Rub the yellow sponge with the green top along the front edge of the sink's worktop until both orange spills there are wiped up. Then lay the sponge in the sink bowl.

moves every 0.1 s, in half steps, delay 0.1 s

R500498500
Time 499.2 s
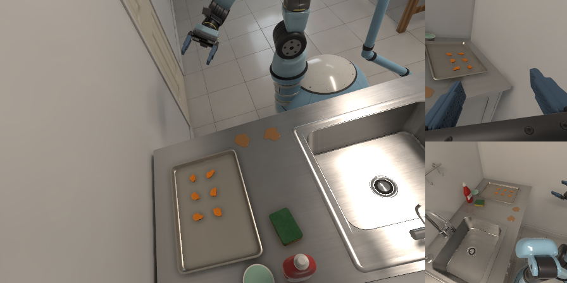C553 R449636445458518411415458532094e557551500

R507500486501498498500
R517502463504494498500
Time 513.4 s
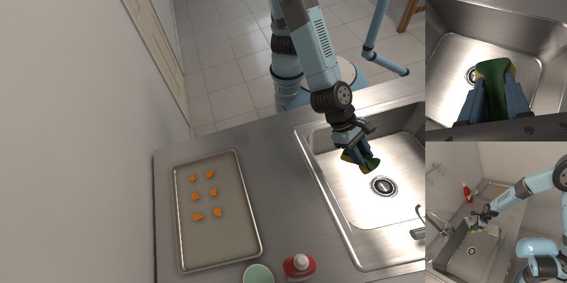C553 R577683340541577451424500436028e526564449

R558540452
R556558451500498500500
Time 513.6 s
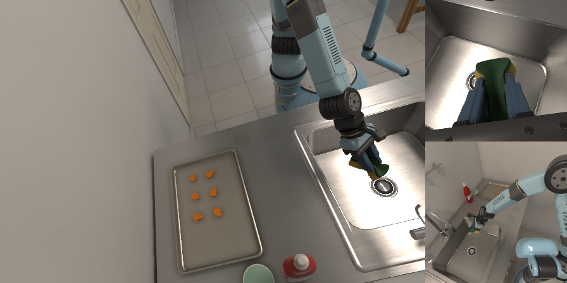C553 R582687335541577452424500435028e529566443

R547570457
R536582466
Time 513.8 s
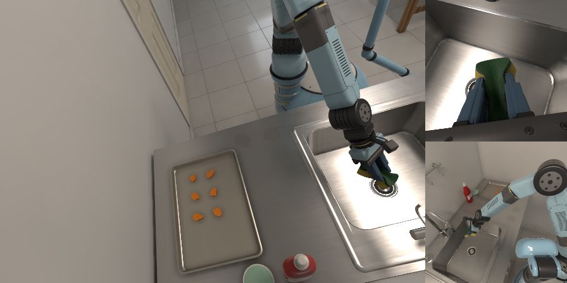C553 R588694330542577452424500435028e530571434

R526588474498498499500
R516594479
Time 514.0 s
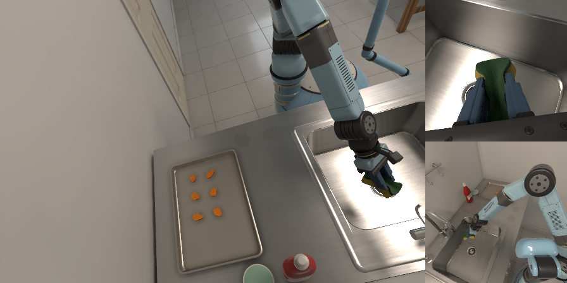C553 R592703326542577452425500434028e529577425

R511594483
R512586486
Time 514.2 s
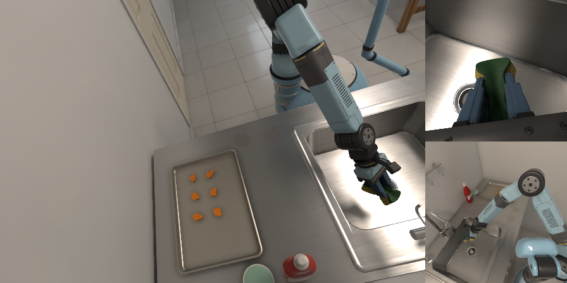C553 R593714324542577452425500434028e524586416

R508578488
R505566492
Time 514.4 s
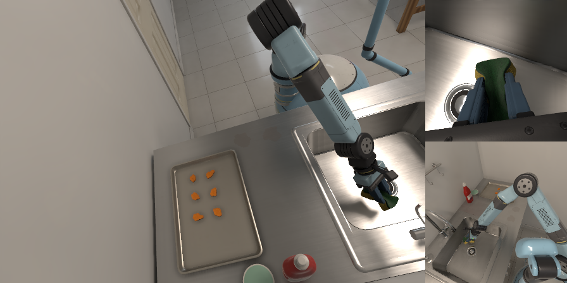C553 R594723322542577452425500434028e520595409

R503558495500498500500
R503544499
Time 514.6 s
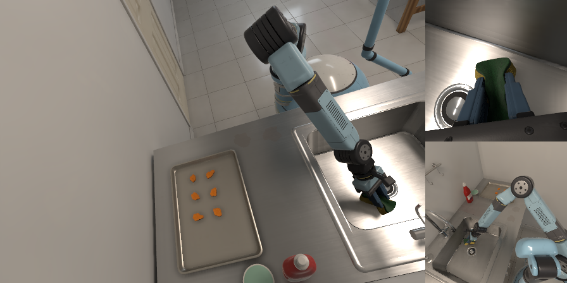C553 R595730322543577452425500434028e516602404

R500532500500500500540
R499518502500500500540e495518489
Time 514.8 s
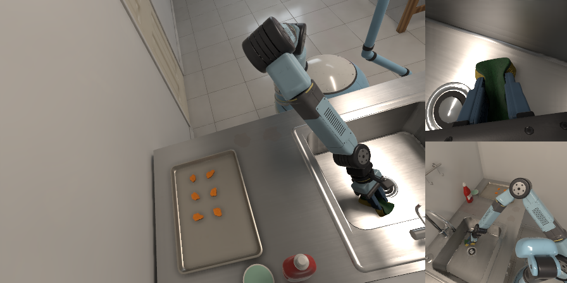C553 R595735321543577453426500433028e514607401

R502508501500500500540
R502502501500500500535
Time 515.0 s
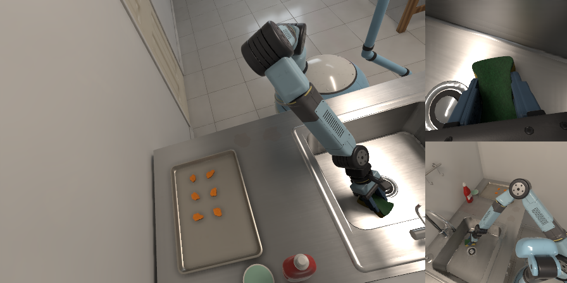C553 R595736322543577453426500433049e513610400

hold
hold
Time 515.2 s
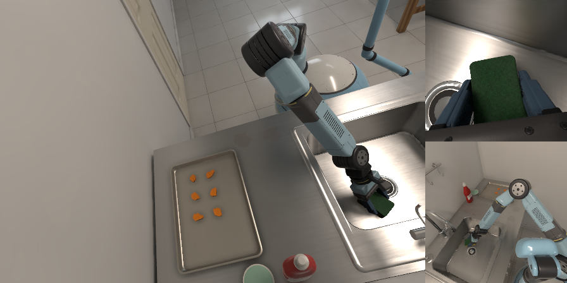C553 R595737322543577452425500433068e513610399

hold
hold
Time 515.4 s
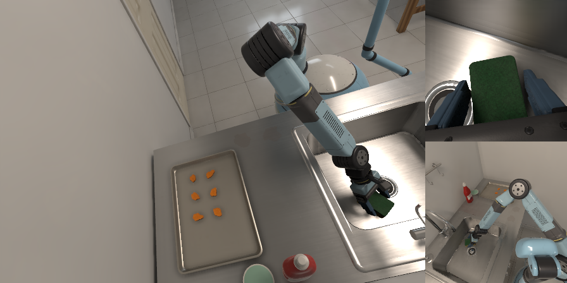C553 R595737322543577452425500433077e513610399

hold
R499474504500500500516
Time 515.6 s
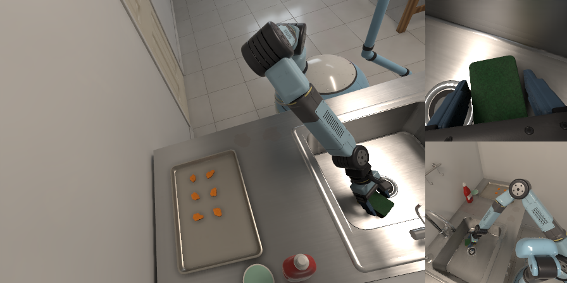C553 R595737322543577453425500433077e513610400

R496446509
R491422518
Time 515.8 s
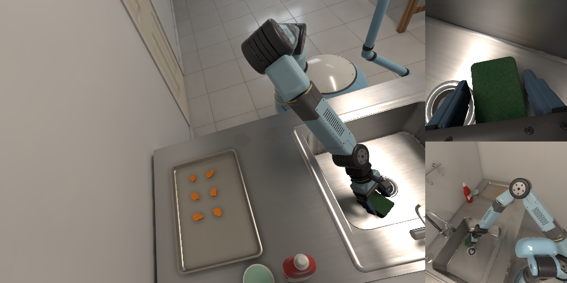C553 R595733322543577452425500433078e513608400

R485414523
R479408529
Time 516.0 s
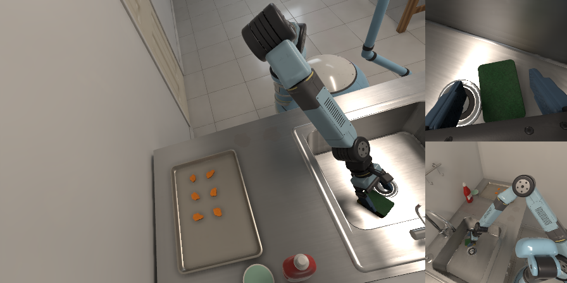C553 R593725324543577452425500433094e515601405

R474410533
R469412537502500501500
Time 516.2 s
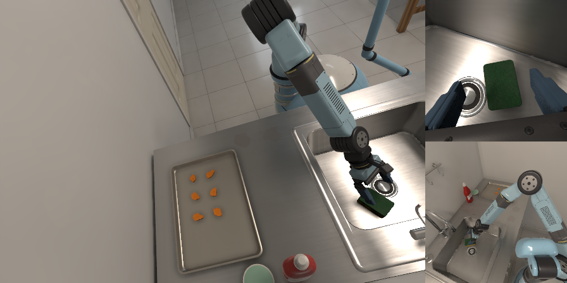C553 R591715328543577452425500433093e516592413

R466414540
R465416542
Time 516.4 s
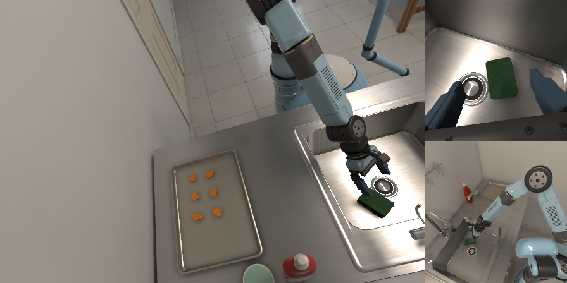C553 R587706332543577453425500433093e518583421

R459418540
R463426538
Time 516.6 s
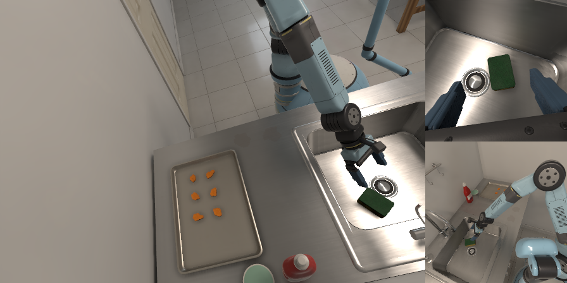C553 R583697336543577453425500433093e520575431

R467436536502500501500
R473448530
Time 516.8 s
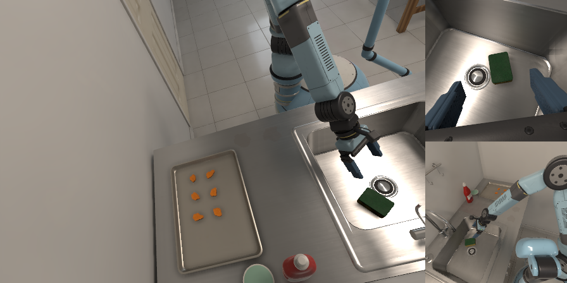C553 R579690340542577453425500433093e521569440

R480458523
R488478511
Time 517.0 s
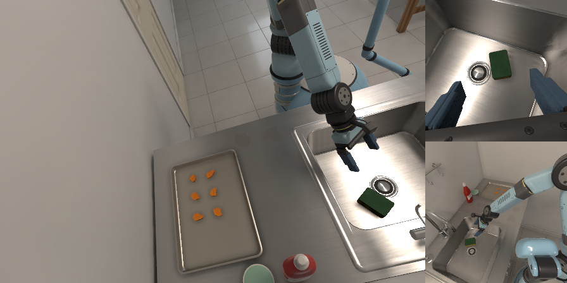C553 R577685343542578453425500433093e523565447

hold
R500498500
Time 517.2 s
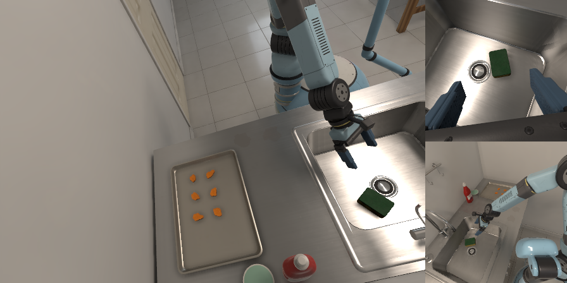C553 R576683344542578453425500433093e524563450

hold
hold
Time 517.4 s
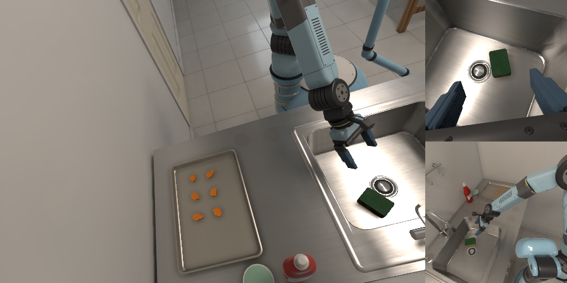C553 R575683344542578453425500433093e524563451

hold
hold
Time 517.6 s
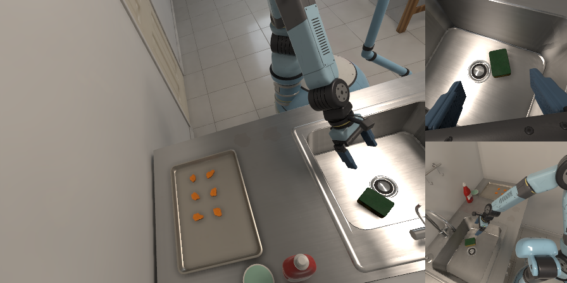C553 R575683344542578453425500433093e524563451

hold
hold
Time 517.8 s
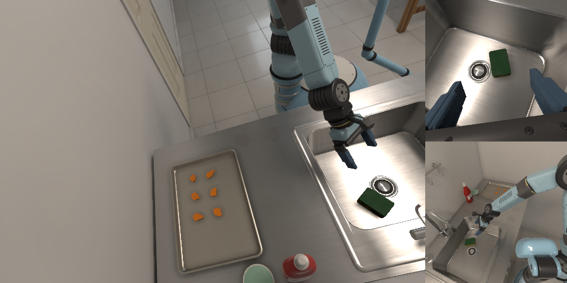C553 R575683344542578453425500433093e524563451

hold
hold
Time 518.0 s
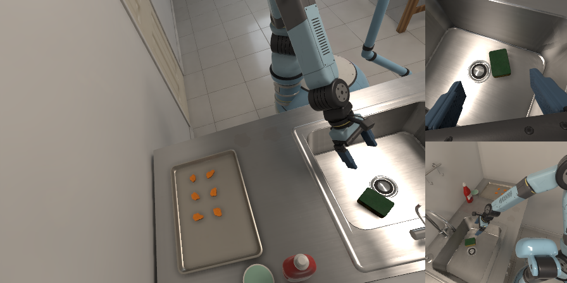C553 R575683344542578453425500433093e524563451

hold
hold
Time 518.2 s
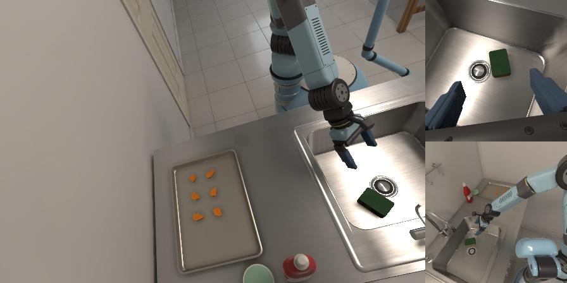C553 R575683344542578453425500433093e524563451

hold
hold
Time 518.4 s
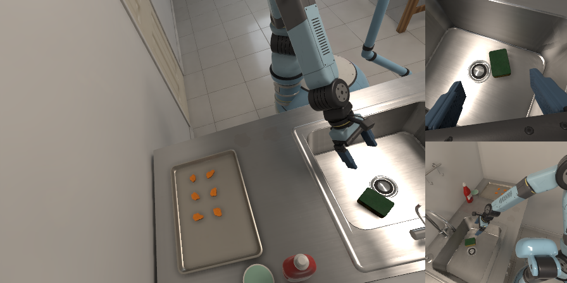C553 R575683344542578453425500433093e524563451

hold
hold
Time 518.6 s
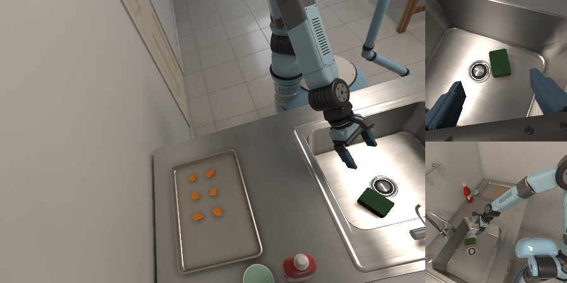C553 R575683344542578453425500433093e524563451

done
